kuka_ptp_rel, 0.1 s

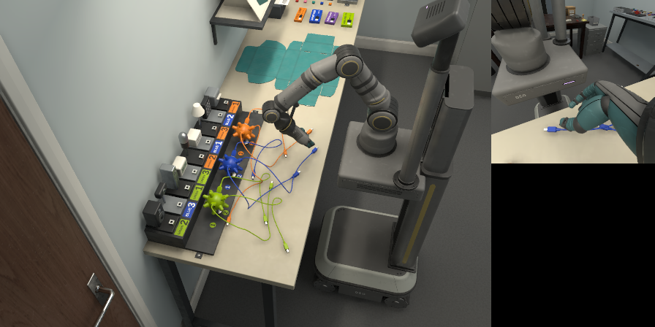R joints -3 26 16 107 2 87 -100, 303 71 122, -27 -59 -76, -71 66 -26, 14, tips 12 21 105, 13 58 105, 6 37 63. Torso joints 573. Base. Camera 105 1312 1491, 23 -60 -77, -96 -27 -7

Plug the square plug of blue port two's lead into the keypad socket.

PTP_REL {A1 -0.86, A2 4.25, A3 0.50, A4 -1.66, A5 -2.02, A6 1.12, A7 -2.68}
GRIP(13.9)
